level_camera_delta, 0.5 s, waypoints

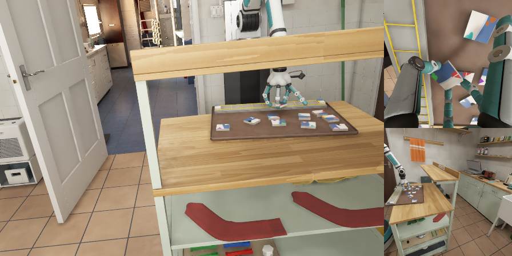R 361 437 1277, 0 100 0, -83 0 -56, 57, tips 0 -36 146, 113 -36 129, 21 30 146, -21 30 146, -112 -37 129. Base. Camera 496, -3 38 92, 100 9 0

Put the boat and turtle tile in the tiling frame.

R557501565500425500485t500516494i500500501m493488496r508488495l501500500
